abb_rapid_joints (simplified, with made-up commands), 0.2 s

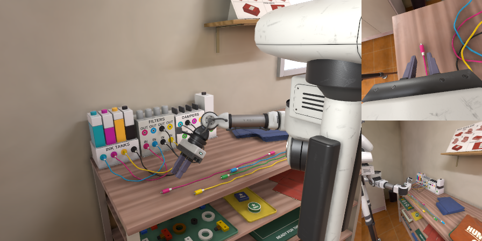R joints 61 82 -93 119 -73 57 -39, 663 139 67, 1 67 -74, 100 -1 0, 27. Torso joints 619. Base. Camera -79 507 532, 84 -45 -31, -49 -87 -6
MoveAbsJ [61.5,82.2,-92.7,119.3,-73.4,56.6,-38.9], v10, fine, tool0;
g_MoveTo 26.8;
Set_torso [618.8];
Set_base [0.0,0.0,0.0];

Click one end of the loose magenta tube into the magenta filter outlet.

MoveAbsJ [59.5,81.6,-94.2,118.9,-75.5,54.9,-37.5], v40, fine, tool0;
